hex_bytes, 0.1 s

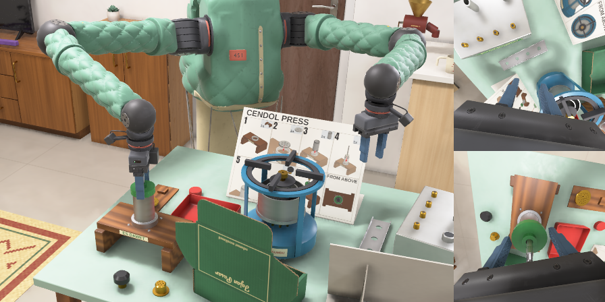R -217 790 1329, 0 100 0, 2 0 100, 77. L 392 692 1339, 0 100 0, -89 0 -46, 42. Base. Camera 992, 1 45 89, 100 -1 0

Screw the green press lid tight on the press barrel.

7FD7FD8017F97E85F3A9E8008008008008008009DA800800800
